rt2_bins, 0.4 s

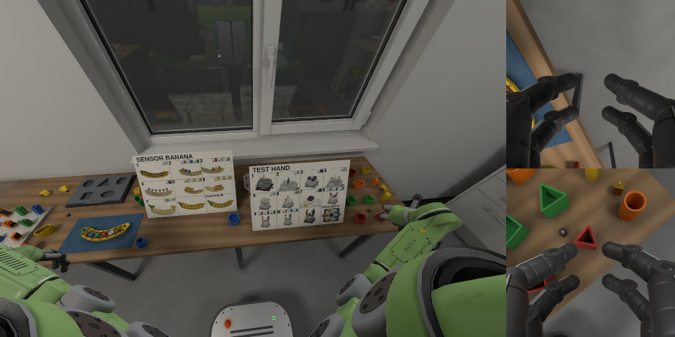R 388 -612 102, 43 -33 -84, -61 -79 0, 22, tips 18 -19 147, 18 19 147, -18 19 146, -18 -20 147. L 292 599 143, 0 0 -100, -93 38 0, 24, tips 18 20 147, 18 -20 147, -18 -20 146, -18 20 147. Base. Camera 111 -9 747, 68 -7 -73, -10 -100 0

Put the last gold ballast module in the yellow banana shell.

0 128 128 128 128 128 128 209 128 128 128 128 128 128 128 128 128 128 128 128 128 128 128 128 128 128 205 128 128 128 128 128 128 128 128 128 128 128 128 126 69 128
